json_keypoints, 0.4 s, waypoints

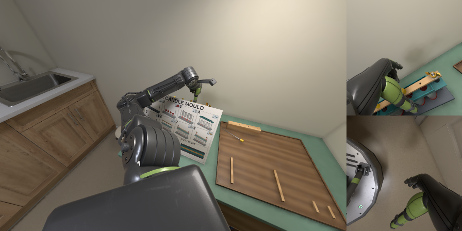R 123 -332 437, -71 23 -67, 61 -28 -74, 96, tips 15 -12 123, 21 106 124, 4 106 125, -13 107 122, -28 104 102. L 364 617 1033, 13 5 -99, -63 -76 -12, 72, tips 15 12 123, 15 -106 124, 6 -43 77, -10 -41 66, -21 -39 60. Base. Head 73 42. Camera 45 82 1427, 22 71 -67, 96 -29 0
{"right": {"points": [207.4, -359.5, 517.8, 87.1, -316.2, 480.4, 158.1, -348.4, 394.5], "thumb": [15.0, -12.1, 123.1], "index": [21.1, 105.7, 124.2], "middle": [4.0, 106.4, 125.3], "ring": [-12.5, 106.7, 121.6], "little": [-28.1, 104.4, 102.2]}, "left": {"points": [348.2, 611.3, 1151.7, 334.7, 582.0, 1027.4, 392.7, 652.0, 1038.3], "thumb": [14.9, 12.1, 122.9], "index": [15.0, -106.1, 123.5], "middle": [6.2, -42.8, 76.7], "ring": [-9.6, -40.6, 65.7], "little": [-21.0, -38.7, 59.9]}, "base": [0.0, 0.0, 0.000], "head": [1.273, 0.730]}

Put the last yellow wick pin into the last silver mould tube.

{"right": {"points": [207.5, -359.4, 517.8, 87.1, -316.2, 480.4, 158.1, -348.3, 394.5], "thumb": [14.9, -12.0, 123.1], "index": [21.1, 105.6, 124.3], "ring": [-12.6, 106.7, 121.6]}, "left": {"points": [388.6, 567.6, 1159.8, 376.3, 555.3, 1036.9, 418.6, 601.7, 1044.3], "thumb": [14.9, -9.3, 115.2], "index": [15.1, -88.4, 121.6], "middle": [5.9, -43.1, 74.3], "ring": [-9.6, -40.7, 65.4], "little": [-20.8, -38.6, 59.9]}, "base": [0.0, -0.1, 0.000]}
